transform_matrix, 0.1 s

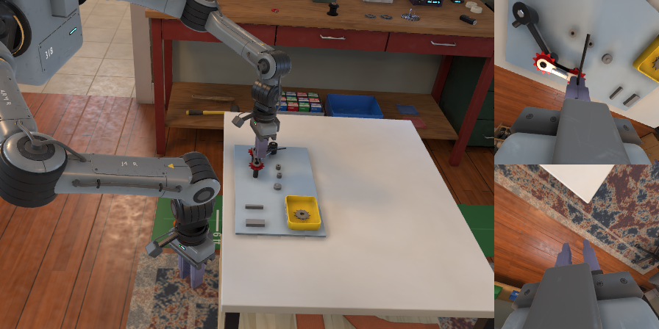R 480 -343 110, 0 0 -100, 81 -59 0, 25. L 577 180 100, 0 0 -100, 44 -90 0, 3. Base. Camera 642 -1099 984, -6 81 -59, 99 13 7
right matrix: 0.588 0.809 0.000 0.480 0.809 -0.588 0.000 -0.343 0.000 0.000 -1.000 0.110; gripper: 0.025
left matrix: 0.897 0.443 0.001 0.577 0.443 -0.897 0.000 0.180 0.001 0.000 -1.000 0.100; gripper: 0.003
base: 0.000 0.000 0.000

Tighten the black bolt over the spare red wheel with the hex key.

right matrix: 0.589 0.808 0.000 0.480 0.808 -0.589 0.000 -0.344 0.000 0.000 -1.000 0.110
left matrix: 0.897 0.443 0.000 0.577 0.443 -0.897 0.000 0.180 0.000 0.001 -1.000 0.099; gripper: 0.000
